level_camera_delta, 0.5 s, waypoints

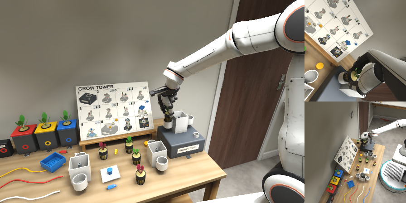R 102 404 793, 26 96 10, -33 -1 94, 37, tips 21 37 176, 34 96 178, 9 96 177, -14 61 80, -31 59 72. Base. Camera 616, 1 39 92, 100 -3 0

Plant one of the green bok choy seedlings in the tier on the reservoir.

R500526500500500500485t501506499i499497499m500498500r500500500l501500501 B500500500
